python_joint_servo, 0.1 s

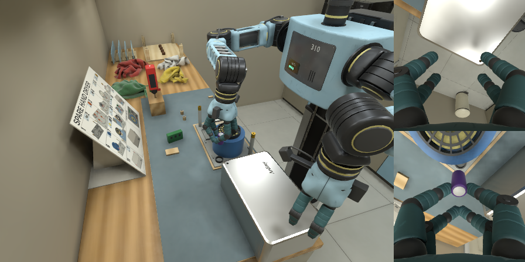R joints 87 1 -85 81 -101 90 130, 459 95 1002, 13 5 -99, -62 78 -5, 15, tips 19 -16 129, 19 15 130, -19 4 127, -19 -5 127. L joints 125 91 -115 114 -86 99 -126, 383 417 1042, 0 0 -100, -87 -49 0, 58, tips 18 37 131, 19 -37 131, -19 -37 131, -19 37 131. Torso joints 722. Base. Camera 656 580 1440, -20 -76 -62, -96 28 -3
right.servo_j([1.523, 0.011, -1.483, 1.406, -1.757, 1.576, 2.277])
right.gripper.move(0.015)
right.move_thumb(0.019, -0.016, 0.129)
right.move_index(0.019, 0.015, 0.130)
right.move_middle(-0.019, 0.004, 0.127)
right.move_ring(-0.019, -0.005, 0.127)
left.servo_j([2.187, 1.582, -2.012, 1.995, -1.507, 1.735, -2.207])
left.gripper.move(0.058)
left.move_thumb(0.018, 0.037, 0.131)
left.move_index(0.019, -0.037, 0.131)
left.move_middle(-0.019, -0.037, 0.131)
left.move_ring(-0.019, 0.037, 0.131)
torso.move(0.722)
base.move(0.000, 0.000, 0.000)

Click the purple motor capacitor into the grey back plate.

right.servo_j([1.438, 0.015, -1.562, 1.402, -1.834, 1.476, 2.279])
right.gripper.move(0.000)
right.move_thumb(0.019, 0.007, 0.118)
right.move_index(0.018, -0.022, 0.106)
right.move_middle(-0.019, -0.021, 0.109)
right.move_ring(-0.019, 0.020, 0.110)
left.servo_j([2.187, 1.582, -2.012, 1.995, -1.506, 1.735, -2.208])
left.move_ring(-0.019, 0.038, 0.132)
